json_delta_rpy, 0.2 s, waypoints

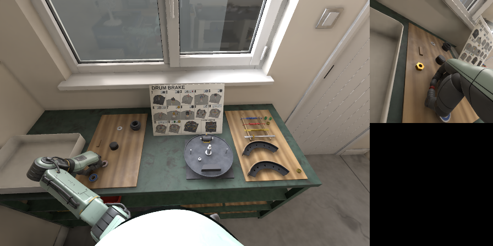R 591 342 6, 0 0 -100, 71 -70 0, 0, tips 22 41 127, 25 68 130, 8 52 85, -13 48 76. Base. Head -14 48. Camera 107 -19 778, 65 -17 -74, -25 -97 0

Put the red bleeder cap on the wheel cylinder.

{"arm": {"position": {"x": 0.2, "y": 0.1, "z": 0.1}, "thumb": {"thumb_x": 0.6, "thumb_y": 2.8, "thumb_z": -1.2}, "index": {"index_x": 0.4, "index_y": -2.6, "index_z": -1.1}, "middle": {"middle_x": 0.0, "middle_y": 0.0, "middle_z": -4.0}, "ring": {"ring_x": 0.0, "ring_y": 0.0, "ring_z": -3.0}}}
